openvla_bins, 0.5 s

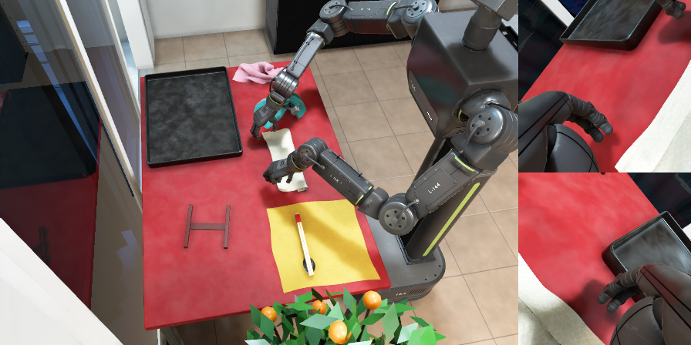R 25 -142 1494, 12 54 83, -91 40 -13, 51, tips 13 8 104, 20 72 106, 5 71 106, -8 34 55, -18 33 49. L 67 23 1370, 4 60 80, 98 13 -14, 43, tips 13 -12 104, 20 -67 105, 6 -67 105, -8 -34 55, -18 -33 50. Base. Camera 1161, 1 -59 -81

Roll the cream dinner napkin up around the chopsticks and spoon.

152 137 101 126 138 152 191 128 128 128 128 128 128 128 128 128 128 128 128 128 128 128 135 153 91 129 116 125 140 128 128 128 128 128 128 128 128 128 128 128 128 128 128 128 128 128 128
